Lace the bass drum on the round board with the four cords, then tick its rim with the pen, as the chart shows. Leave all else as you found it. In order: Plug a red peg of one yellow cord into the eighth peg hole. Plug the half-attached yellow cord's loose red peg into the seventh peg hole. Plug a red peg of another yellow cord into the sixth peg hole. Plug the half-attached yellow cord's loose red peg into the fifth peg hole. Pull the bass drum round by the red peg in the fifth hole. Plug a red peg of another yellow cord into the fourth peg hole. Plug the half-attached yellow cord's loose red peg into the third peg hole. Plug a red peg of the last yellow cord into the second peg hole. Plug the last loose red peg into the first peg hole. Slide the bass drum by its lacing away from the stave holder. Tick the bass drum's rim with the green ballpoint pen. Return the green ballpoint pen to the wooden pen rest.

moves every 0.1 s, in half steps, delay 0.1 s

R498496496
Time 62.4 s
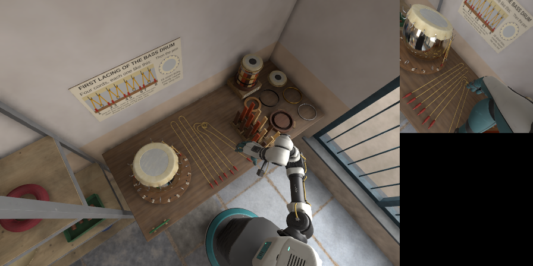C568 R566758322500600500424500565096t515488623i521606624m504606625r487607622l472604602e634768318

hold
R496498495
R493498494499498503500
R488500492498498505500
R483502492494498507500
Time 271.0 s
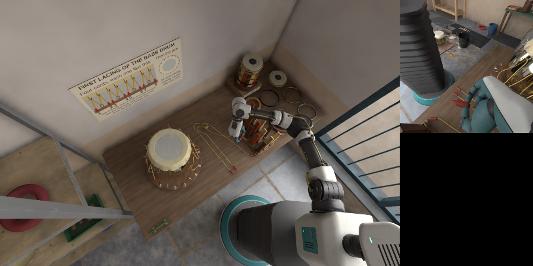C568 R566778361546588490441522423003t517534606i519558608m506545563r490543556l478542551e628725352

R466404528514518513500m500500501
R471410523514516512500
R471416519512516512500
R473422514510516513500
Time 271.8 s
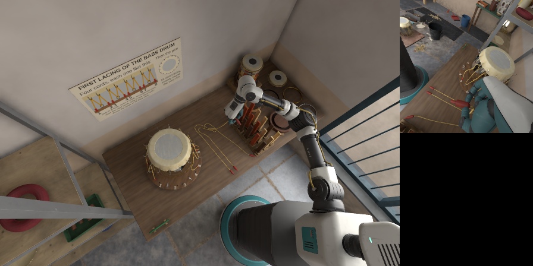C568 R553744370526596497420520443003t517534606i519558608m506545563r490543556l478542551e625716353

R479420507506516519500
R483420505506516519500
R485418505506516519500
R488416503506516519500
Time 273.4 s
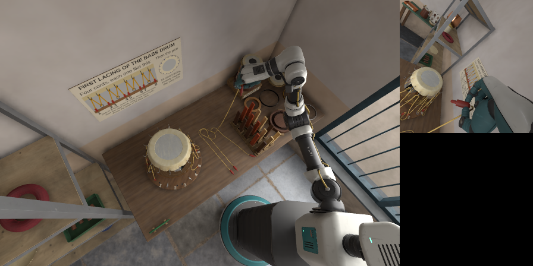C568 R547678376467594513406469486002t517534606i519557608m506545563r490543556l478542551e613709352

R506416498507522527500t501507497
R504416498508522529500t501506497
R504418498508520529500t501507497
R501430497507518525500t501508496i501492496
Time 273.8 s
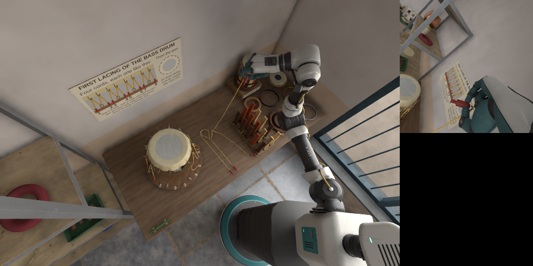C568 R547661377452585524413451497002t517534606i518557608m506545563r490543556l478542551e604706350

R501446497504514520500t501509496
R499468498503508512500t502510495i502491495
Rt501507496i501493496m500501500
Rt501504498i501496498
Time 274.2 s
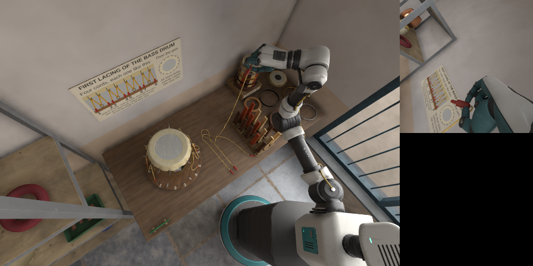C568 R547652377445578530419441503002t517534606i518557608m506545563r490543556l478542551e600705349

hold
hold
Rm500499501
hold
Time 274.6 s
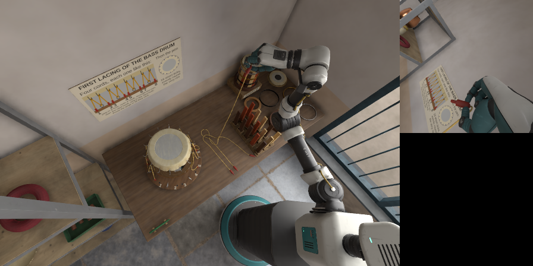C568 R547652377445578530419441503003t517534606i519558608m506545563r490543556l478542551e600705349

R499496494
hold
hold
hold
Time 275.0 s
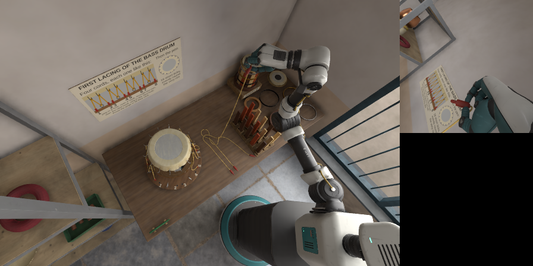C568 R547652377445578530419441503002t517534606i519558608m506544564r490543556l478542551e600705349

hold
hold
hold
hold
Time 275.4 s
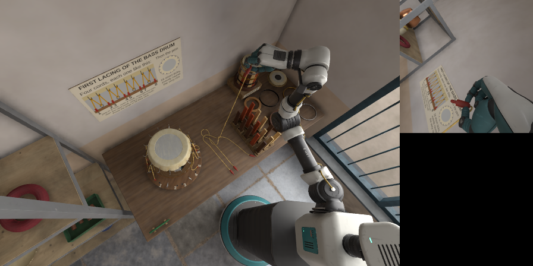C568 R547652377445578530419441503002t517534606i519558608m506544564r490543556l478542551e600705349

hold
hold
hold
hold
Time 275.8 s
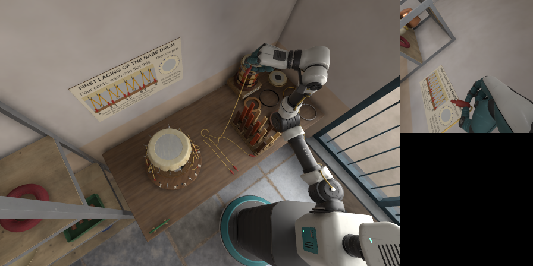C568 R547652377445578530419441503002t517534606i519558608m506544564r490543556l478542551e600705349

hold
hold
hold
hold
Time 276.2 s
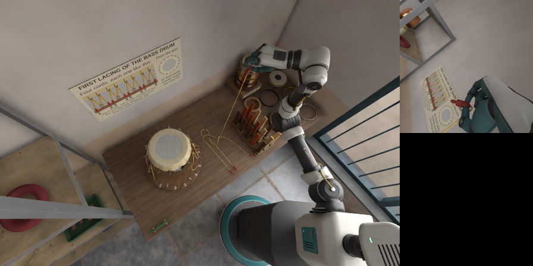C568 R547652377445578530419441503002t517534606i519558608m506544564r490543556l478542551e600705349

hold
hold
hold
R499482498502504506500
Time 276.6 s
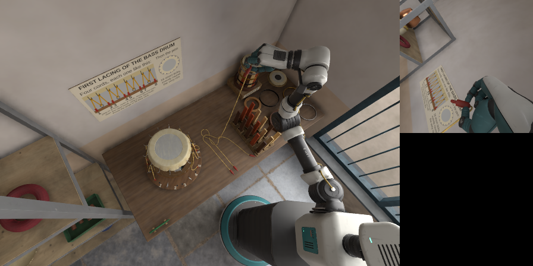C568 R547652377445578530419441503002t517534606i519558608m506544564r490543556l478542551e600705349

R497466497503508512500
R497446497502512521500
R494434496502514525500
R497428497503516527500
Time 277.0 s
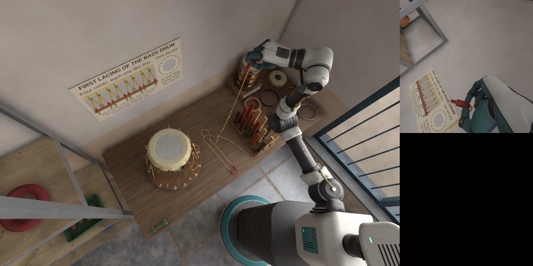C568 R546642377438570535428431508002t517534606i519558608m506544564r490543556l478542551e594702346

R497428499502516530500t501505498i501494497
R498428501502516530500t501506497
R498428501501516528500t501507497i501493496m500501499
R499426498500516526500t501508496i501492496
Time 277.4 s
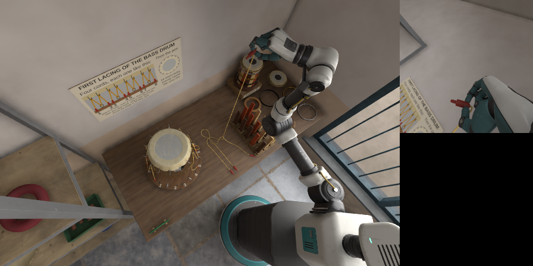C568 R545628378429556543444418514002t517534606i519558608m506545563r490543556l478542551e584697340

R501426497500514526500t501509495i502491495
R502428495502514525500t501510495
R504428494502514525500
R506426493503514523500
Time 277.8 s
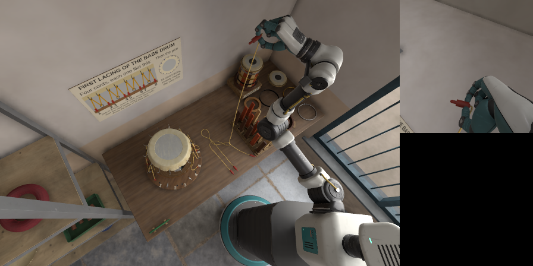C568 R545613379425543550461410519002t517534606i520557608m506545563r490543556l478542551e577689333

R506426493502514521500
R505430491502510514500
R505432491501506508500
R504434494t501508496i500492496
